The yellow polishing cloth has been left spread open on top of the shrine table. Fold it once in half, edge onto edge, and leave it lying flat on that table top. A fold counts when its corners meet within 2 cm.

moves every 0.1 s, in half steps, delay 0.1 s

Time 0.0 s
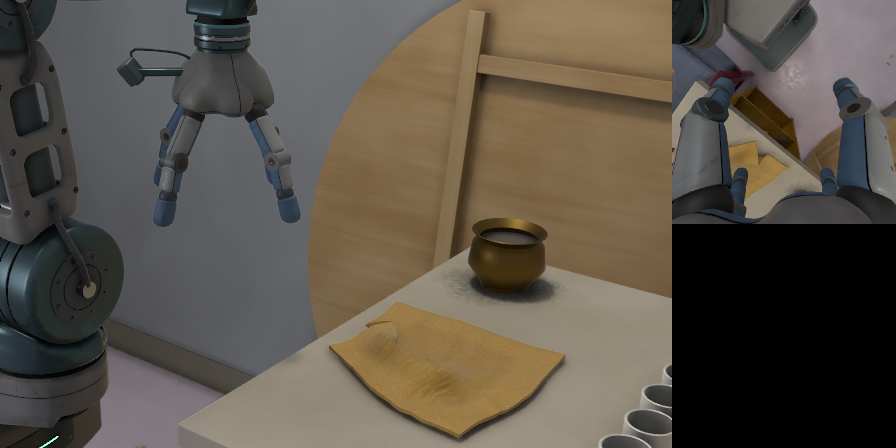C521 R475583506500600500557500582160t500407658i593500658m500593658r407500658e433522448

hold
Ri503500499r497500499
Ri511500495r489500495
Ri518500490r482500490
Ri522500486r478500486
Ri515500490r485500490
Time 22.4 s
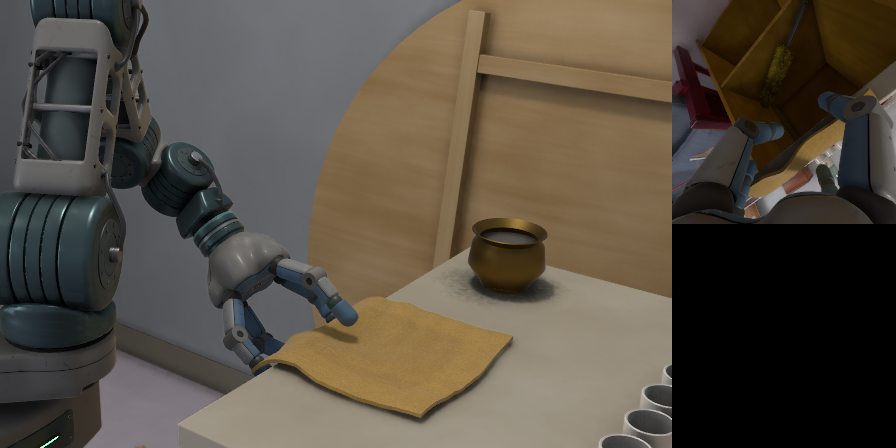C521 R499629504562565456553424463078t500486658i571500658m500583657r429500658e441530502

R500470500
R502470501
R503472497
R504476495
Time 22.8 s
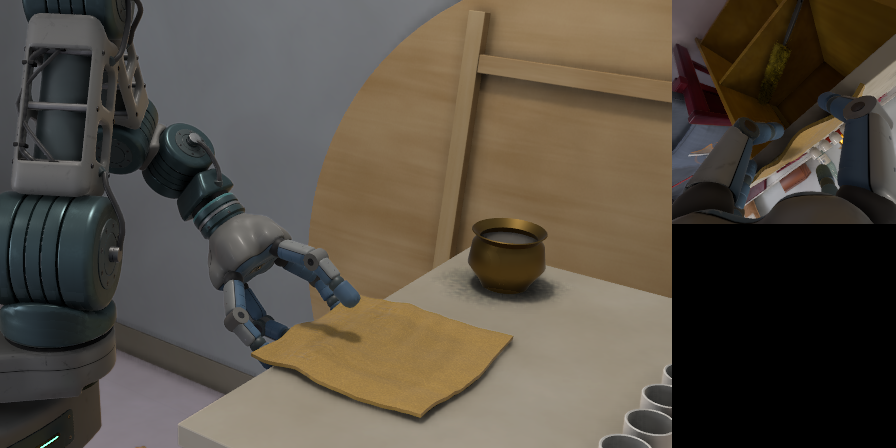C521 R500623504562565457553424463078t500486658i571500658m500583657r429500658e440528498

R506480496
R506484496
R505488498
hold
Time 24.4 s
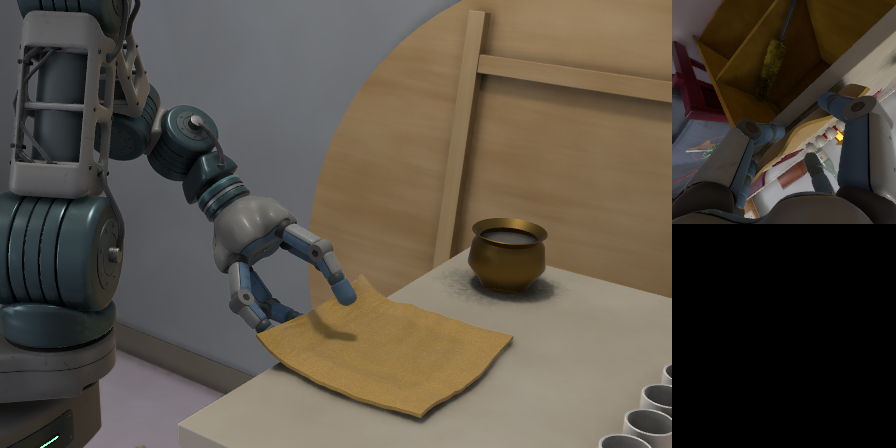C521 R501619503562565456553424463047t500488658i571500658m500554663r429500658e440527495

Rm500490500
Rm500489500
Rm500489500
R502498496m500490500
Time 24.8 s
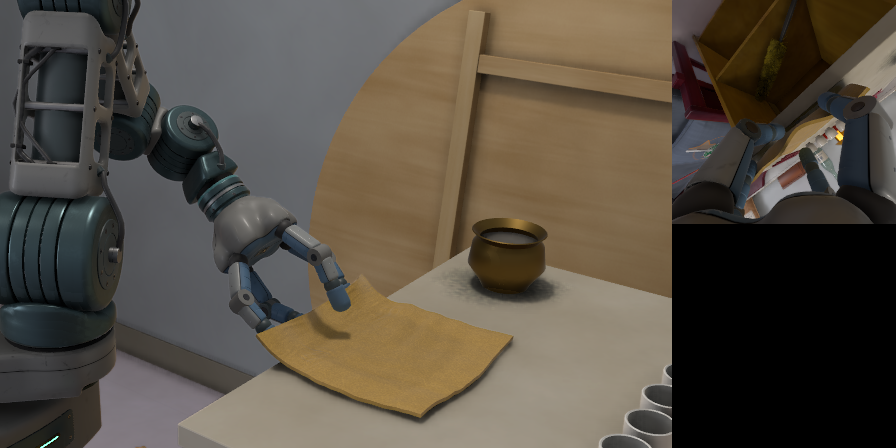C521 R501619503562565456553424463033t500488658i571500658m500540663r429500658e440527495

R502498494m500489499
R505498493501502498500m500489498
R507500494m500489498
Rm500490498
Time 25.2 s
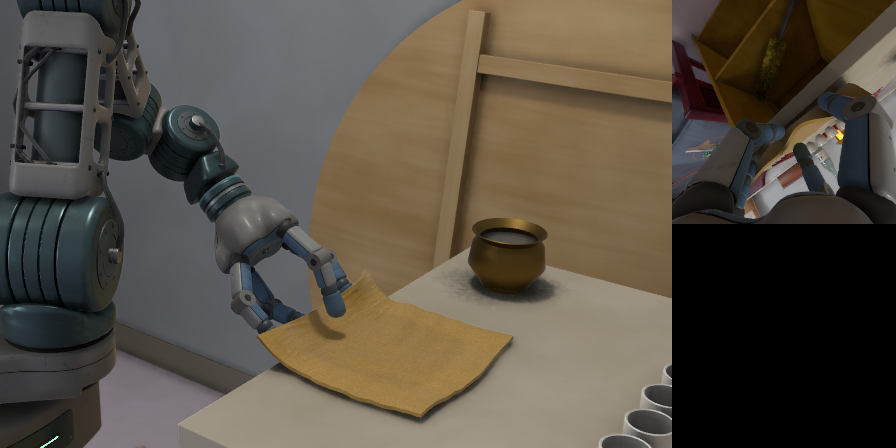C521 R502619502563564456552423462022t500488658i571500658m500529662r429500658e441527494

Rm500490498
Rm500490498
Rm500490498
Rm500490497
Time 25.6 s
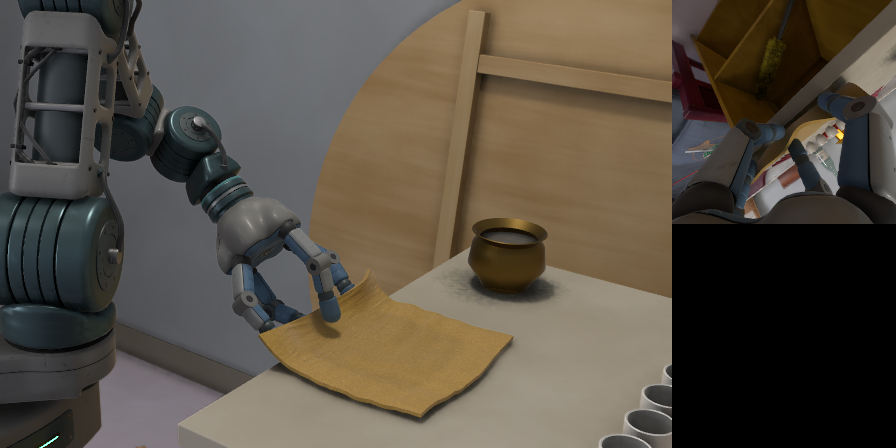C521 R502619502563564456552423462010t500488658i571500658m500517660r429500658e441527494

Rm500490497
Rm500493497
hold
hold
hold
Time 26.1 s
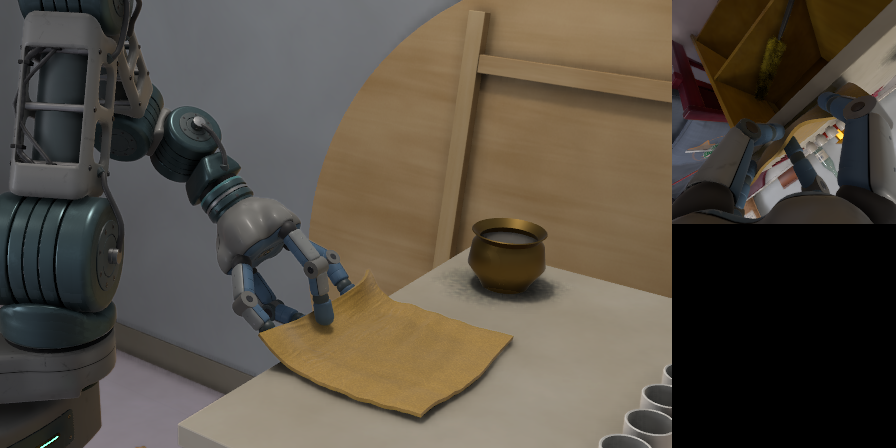C521 R502619502563564456552423462001t500490658i571500658m500510657r429500658e441527494

Rt500506498m500496498
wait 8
R503494499507500514500
R506486496515498526500
R510482491522500531500
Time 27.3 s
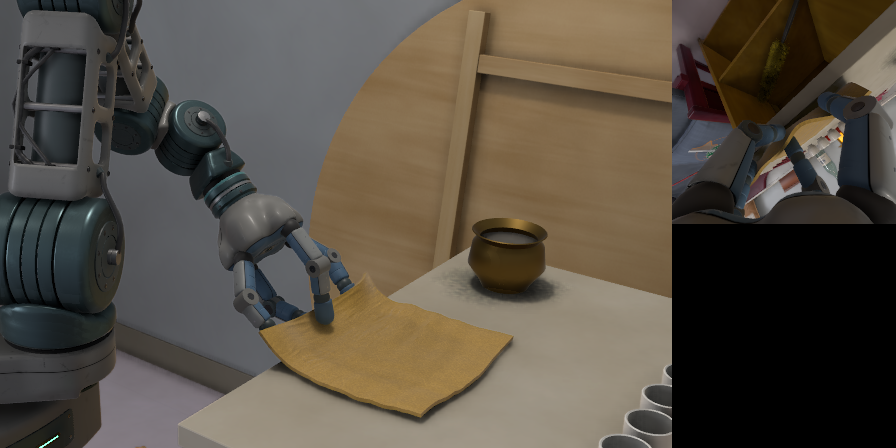C521 R502618501557572460559431459001t500490658i571500658m500510657r429500658e442525487

R509484493522500531500
R509486495522500531500
R510486491524500532500
R513486490524500532500
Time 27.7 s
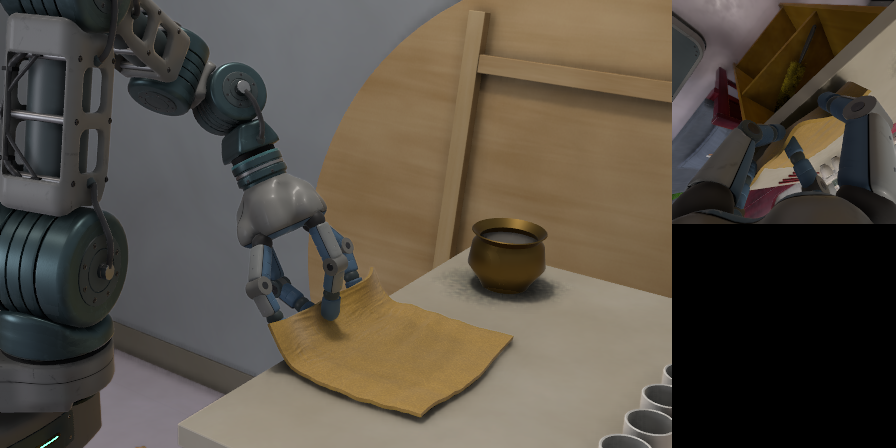C521 R504615500535590475574456449001t500490658i571500658m500510657r429500658e444522472

R515488491522500531500
R515490491522500531500
R515492489524500532500
R516492487524500532500
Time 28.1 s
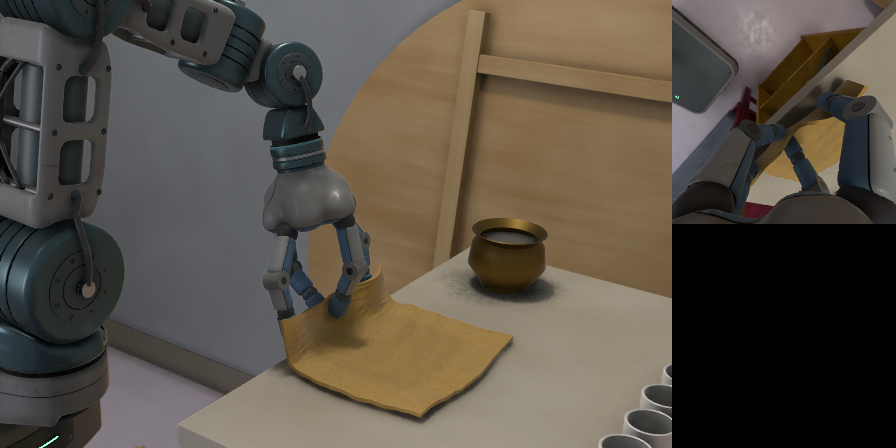C521 R506613499517598488580479444001t500490658i571500658m500509657r429500658e446522463

R516494487521500528500
R510496491514500519500
R504500495
hold
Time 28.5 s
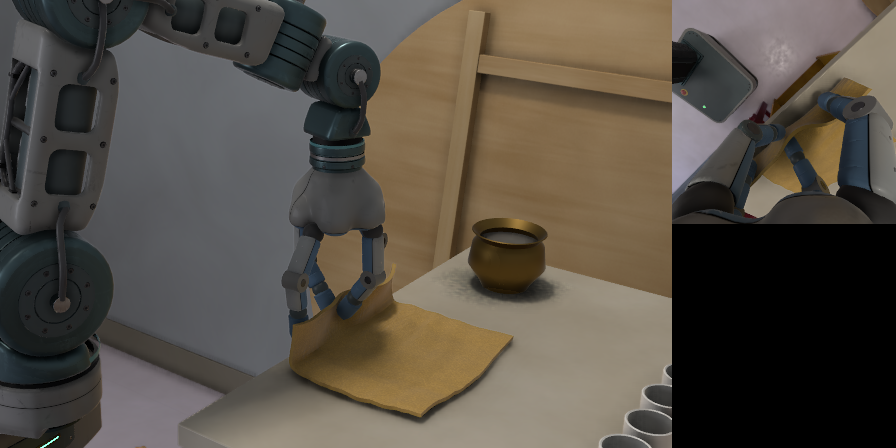C521 R508612497503600498582496443001t500490658i571500658m500509657r429500658e450523461

hold
R500500500
R503500499504502506500
R509498493513502516500
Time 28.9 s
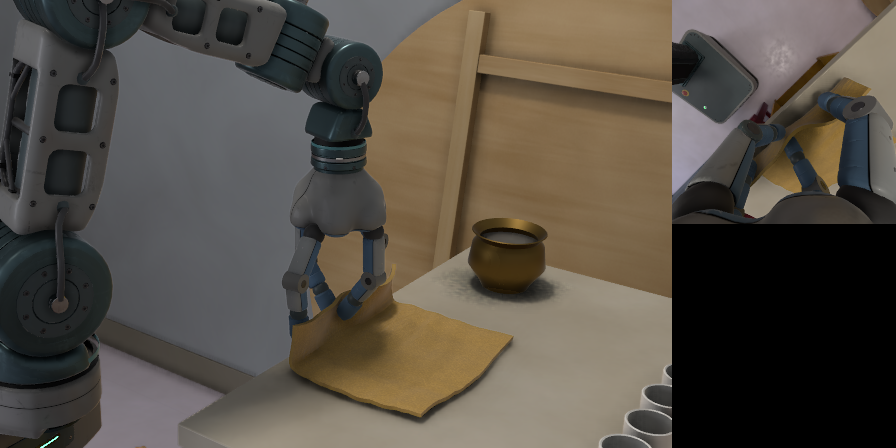C521 R508612498500600500582500443001t500490658i571500658m500509657r429500658e451523460

R518500488520502526500
R521500485524502532500
R522500483524500532500
R522502483524500532500
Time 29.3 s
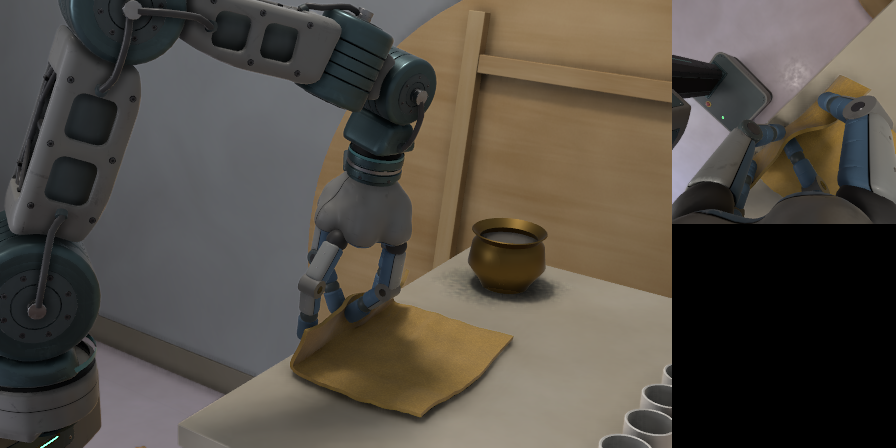C521 R512612495479597515579526444001t500489658i571500658m500509657r429500658e463527458

R526502480519500527500
R533504473
R540502467502500501500
R545500465496500494500
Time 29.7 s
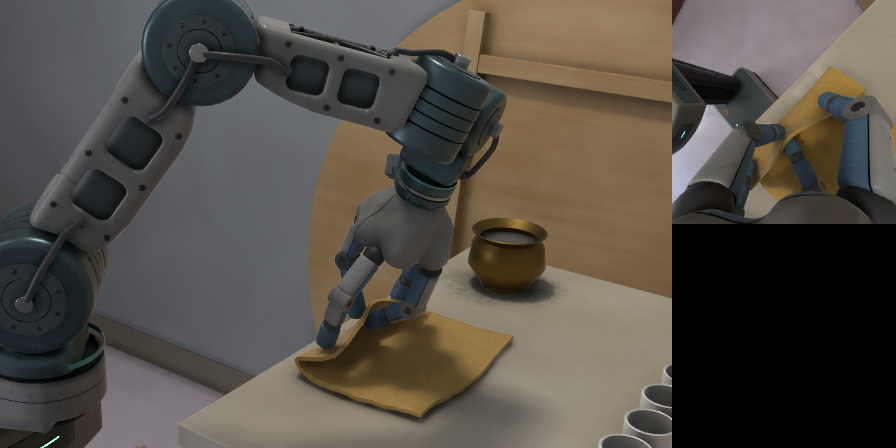C521 R518612490471593521576535446001t500489658i571500658m500509657r429500658e478534457

R547500465493500491500
R545502469492500488500
R538500471492500488500
R532500475495500491500
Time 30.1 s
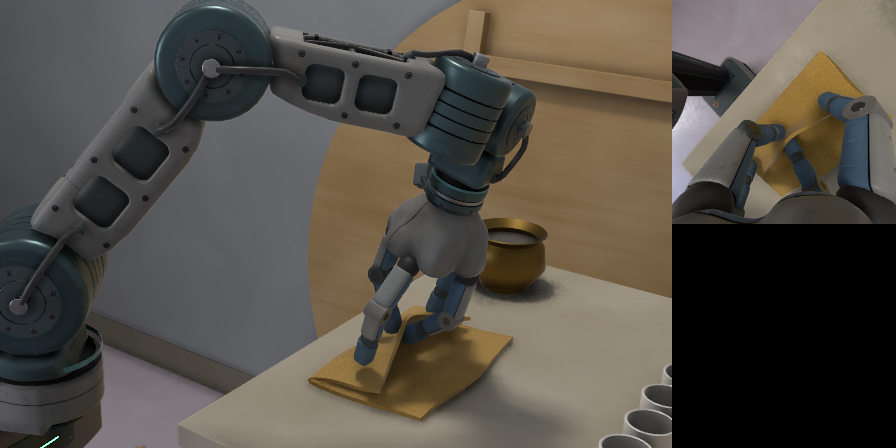C521 R528612483478596516579527444001t500489658i571500658m500509657r429500658e480536454

R526500485495500496500
R514500493
hold
R500498500501500498500
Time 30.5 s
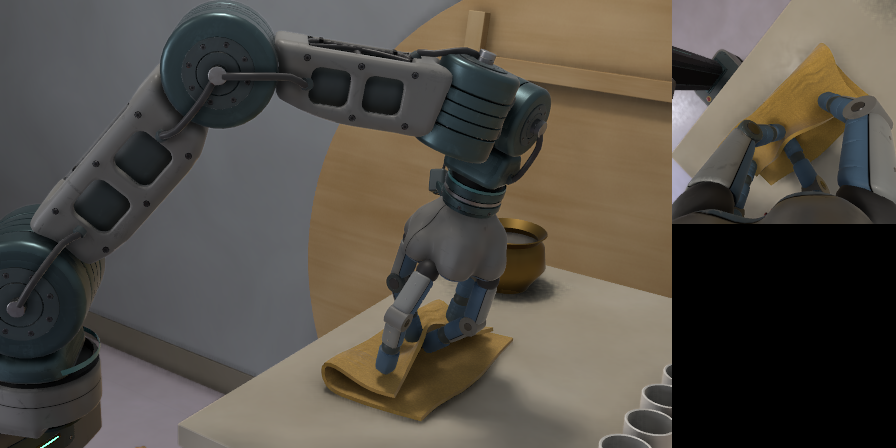C521 R531613481480597514579525444001t500489658i571500658m500509657r429500658e481537454

hold
hold
R500500500
hold
hold
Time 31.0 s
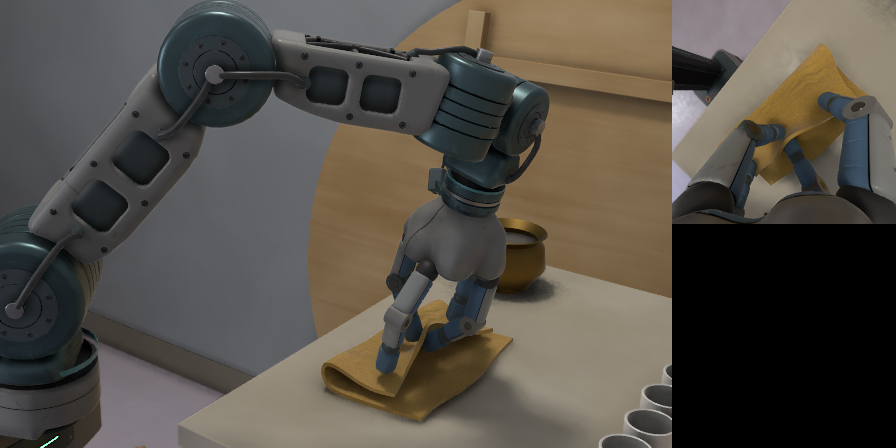C521 R531613481480597514579524444001t500489658i571500658m500509657r429500658e480537454

hold
R507500499500498500500
R515502495500494500500
R520504493498492499500
R520504493498492499500
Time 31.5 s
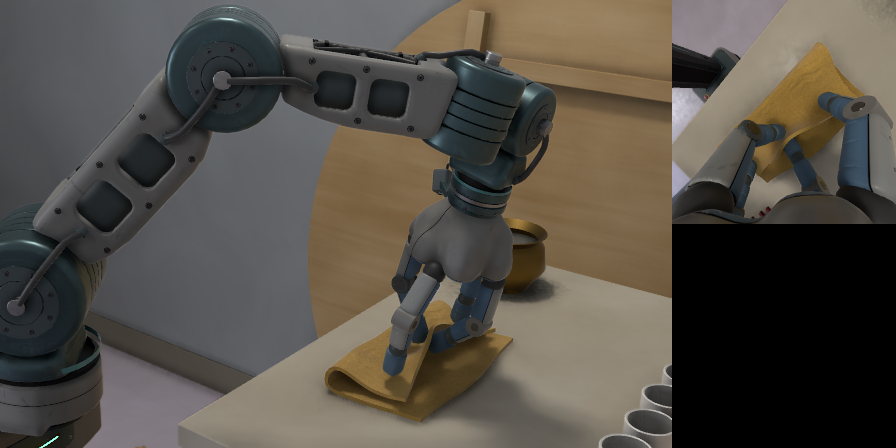C521 R534613480480597513581524447001t500489658i571500658m500509657r429500658e483539455

R516504494499494497500
R513504499499496497500
hold
hold
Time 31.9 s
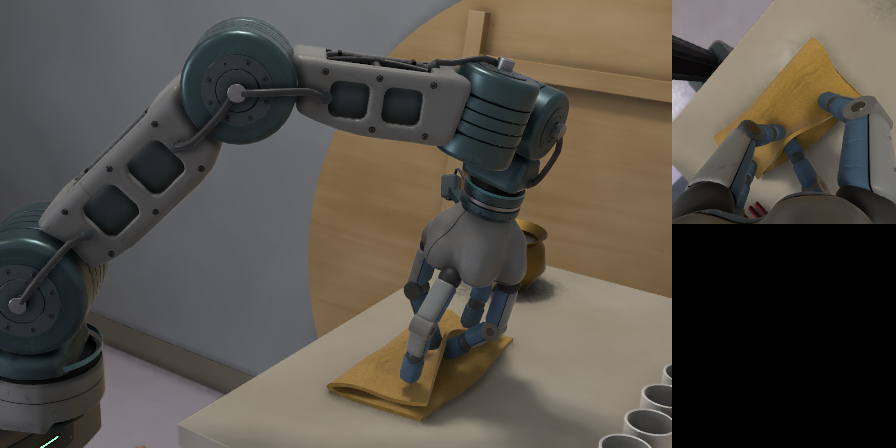C521 R537614480481597512583523449001t500489658i571500658m500509657r429500658e485541455

R500498500
hold
hold
R500500500500498500500
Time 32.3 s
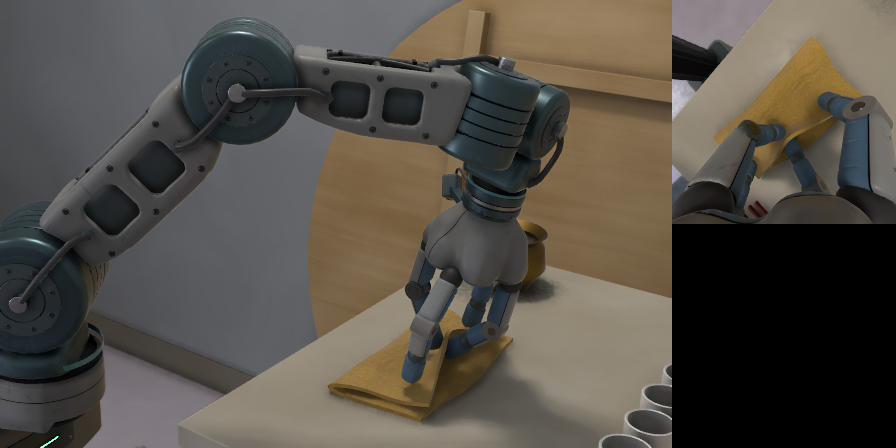C521 R537614480481597512583523449001t500489658i571500658m500509657r429500658e485541455

R500500500
hold
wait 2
Rt500492499i534500493m500510501r467500493
Rt500477499i550500483m500525500r450500483
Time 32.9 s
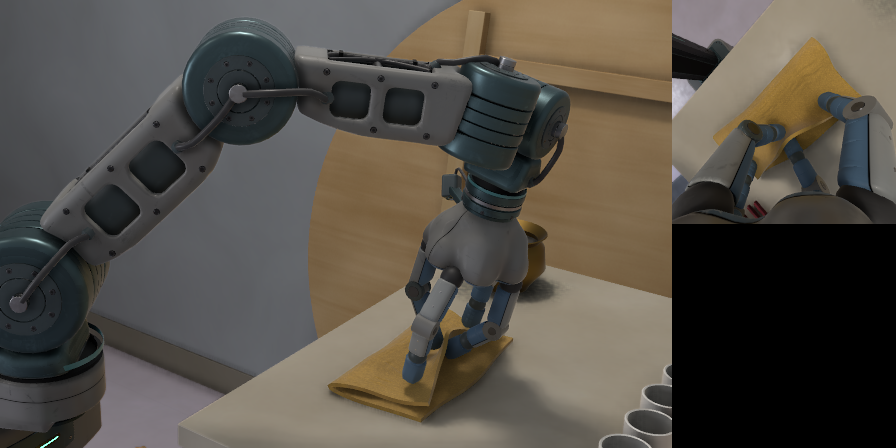C521 R537614480481597512583522450001t500489658i571500658m500509657r428500658e485541455

Rt500462497i542500485m500539498r459500485
Rt500468500i524500486m500534500r476500486
Rt500472500m500530500r489500491
Rt500485501i506500494r493500494
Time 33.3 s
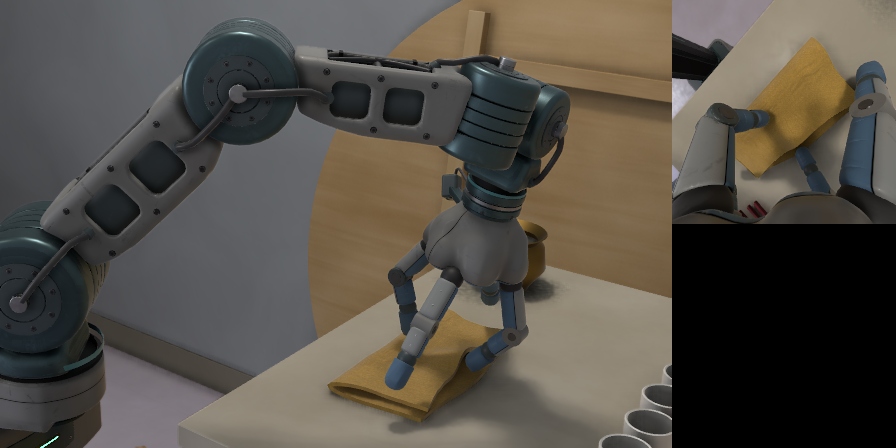C521 R537614480481597512583522450082t500449657i620500642m500550657r380500641e485541455

Rm500510500
hold
hold
R503500499499500497500
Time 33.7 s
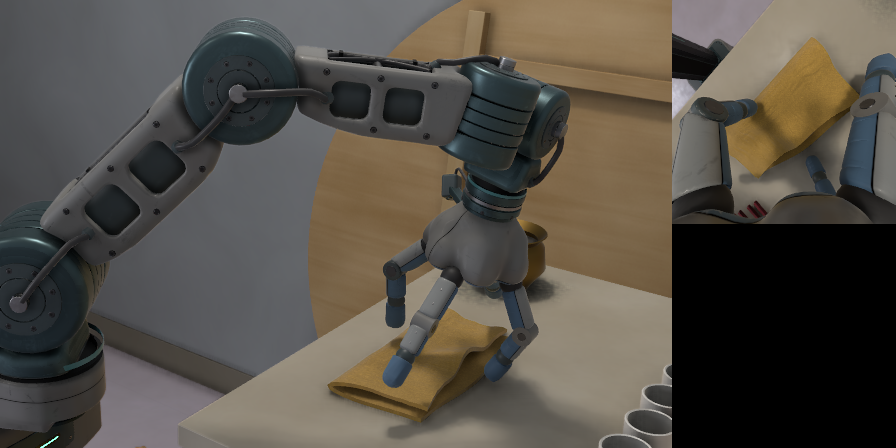C521 R537614480481597512583522450100t500441657i624500638m500559657r376500638e485541455

R503500497497500497500
R505498493496500494500e492506477
R506498496495500491500
R509496495495500491500
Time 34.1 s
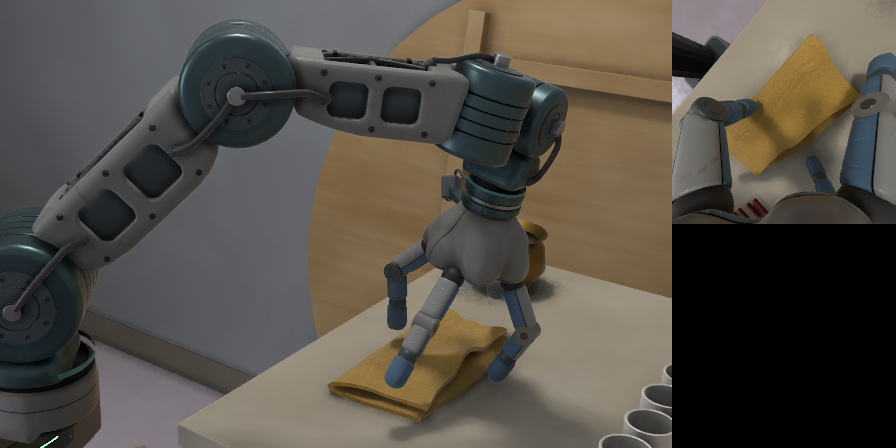C521 R538614479484598509584519449100t500441657i624500638m500559657r376500638e484542451

R509496493497500492500
R511496494497500492500
R511494489495500491500
R511488489495500491500
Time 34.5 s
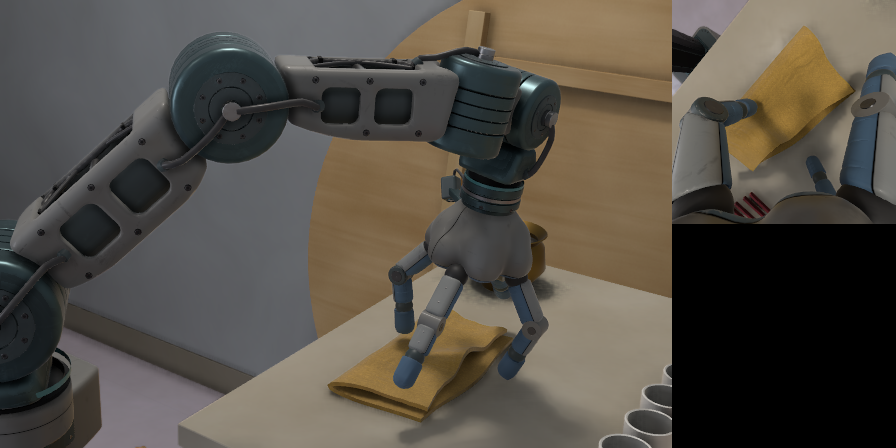C521 R540613477490599506585512449100t500441657i624500638m500559657r376500638e482544448

R511482494495500491500
R510472496495500491500
R504460495495500491500
R498446499495500491500
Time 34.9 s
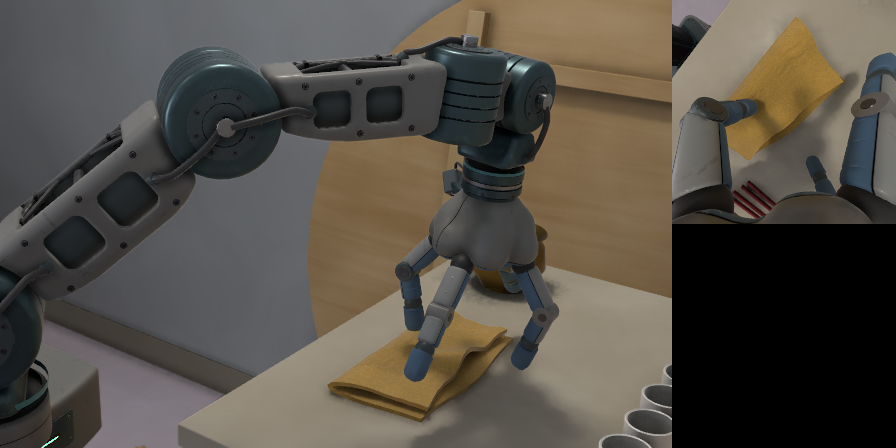C521 R542607476497600502586504448100t500441657i624500638m500559657r376500638e480546447

R490436504497500492500
R476430511
R458432517498500499500
R439440526
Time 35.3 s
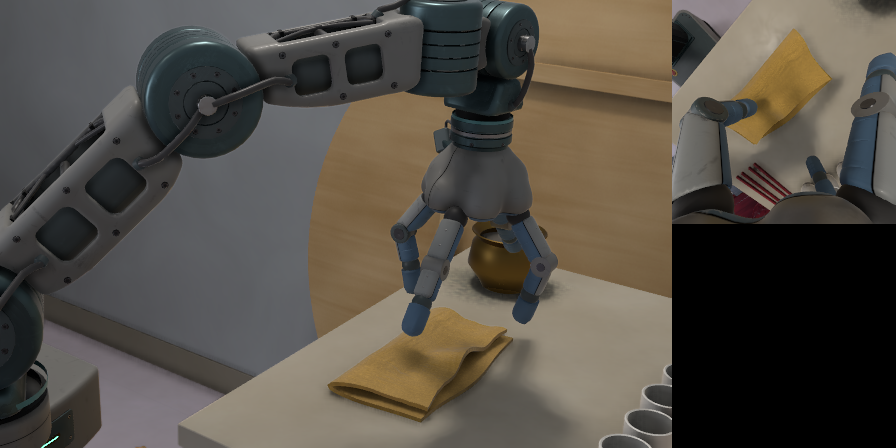C521 R539595477500600501586500448100t500441657i624500638m500559657r376500638e473537449

R424450531
R411462536
R406474539
R406486539
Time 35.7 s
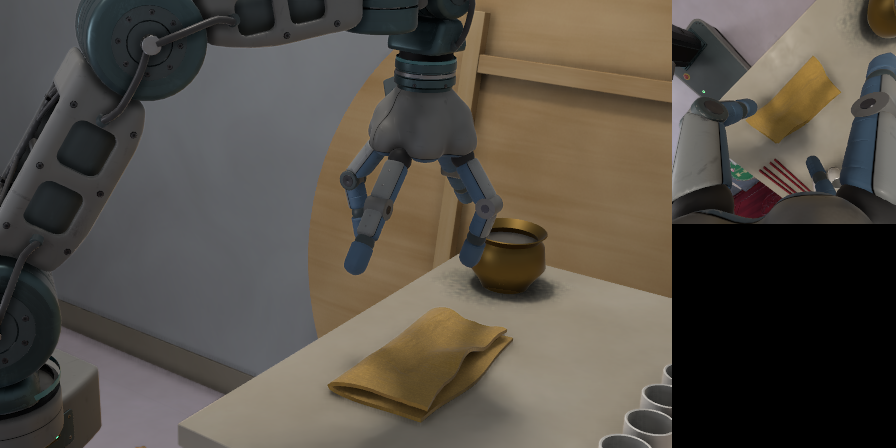C521 R520584485501600500586499448100t500441657i624500638m500559657r376500638e460529449

R412494535
R427500530
R445504522
R471506512
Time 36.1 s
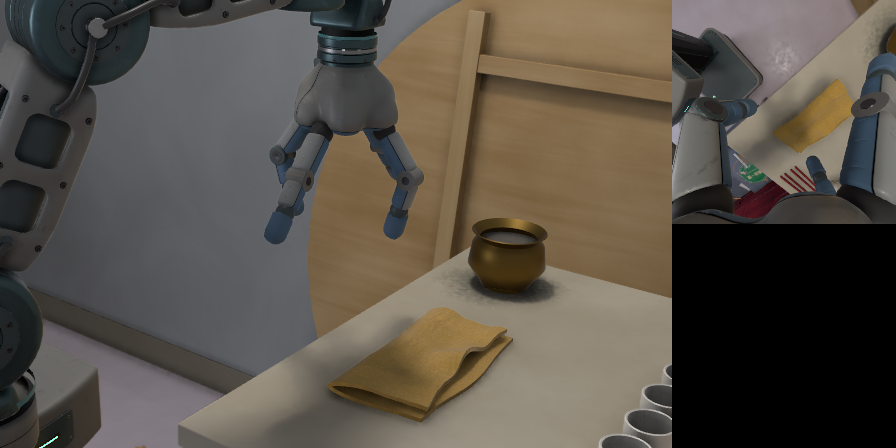C521 R504582491501600500586499448100t500441657i624500638m500559657r376500638e451527446

hold
hold
hold
hold
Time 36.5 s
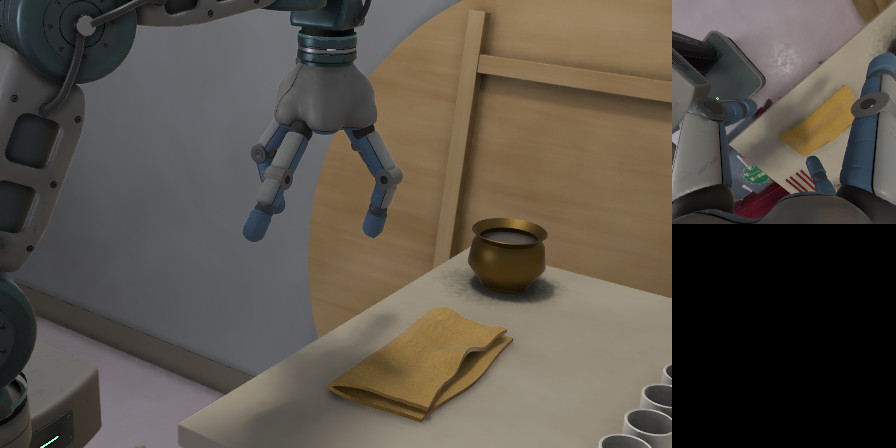C521 R503583492500600500586500448100t500441657i624500638m500559657r376500638e450527446

hold
hold
hold
hold
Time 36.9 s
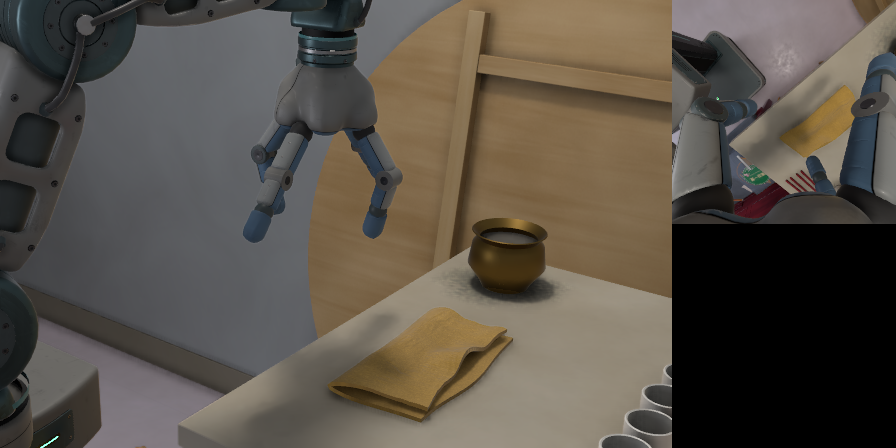C521 R503583492500600500586500448100t500441657i624500638m500559657r376500638e450527446

hold
hold
hold
hold
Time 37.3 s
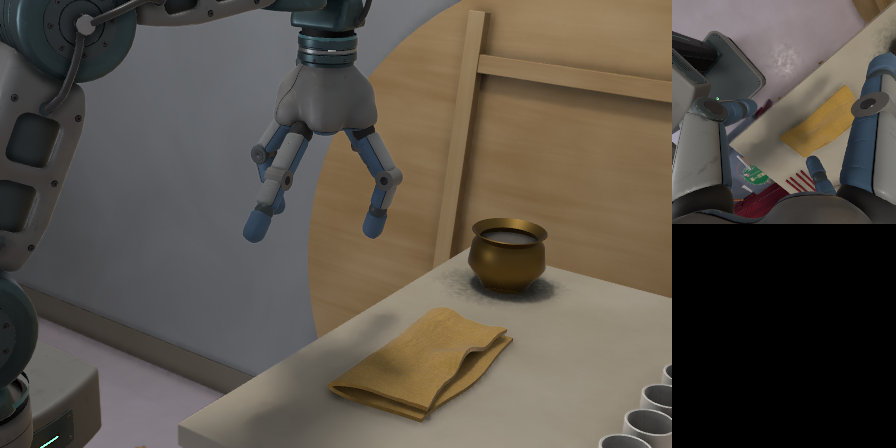C521 R503583492500600500586500448100t500441657i624500638m500559657r376500638e450527446

done
